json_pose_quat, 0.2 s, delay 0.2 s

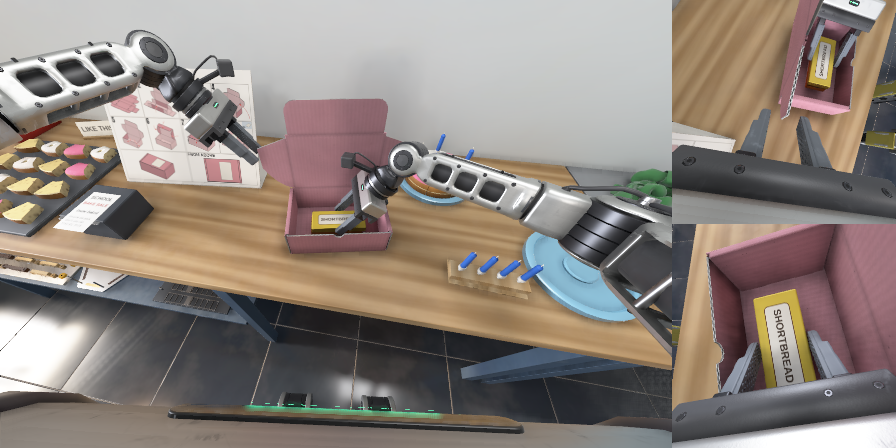R 466 2 52, -4 59 -81, 100 6 0, 58. L 540 198 181, 1 -57 -82, -100 -6 3, 34. Base. Head 2 52. Camera 115 3 479, 62 2 -79, 3 -100 0
{"right": {"position": [0.466, 0.002, 0.052], "rotation": [0.226, -0.650, -0.693, -0.212], "gripper": 0.058}, "left": {"position": [0.540, 0.198, 0.181], "rotation": [0.216, 0.698, -0.650, 0.209], "gripper": 0.034}, "base": [0.000, 0.000, 0.000], "head": [0.033, 0.907]}

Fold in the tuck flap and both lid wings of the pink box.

{"right": {"position": [0.466, 0.002, 0.059], "rotation": [0.226, -0.649, -0.695, -0.211], "gripper": 0.074}}
